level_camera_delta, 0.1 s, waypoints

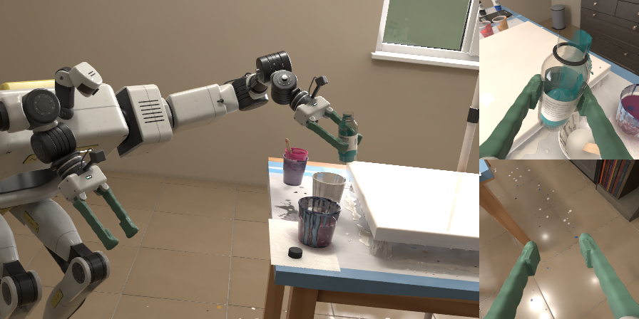R -195 607 1242, 67 67 -32, -44 0 -90, 57. L 340 455 1615, 71 40 -57, -69 24 -69, 44. Camera 673, 3 31 95, 99 -10 0

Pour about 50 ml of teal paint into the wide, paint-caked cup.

R500500499500500500500 L505493552492499508494
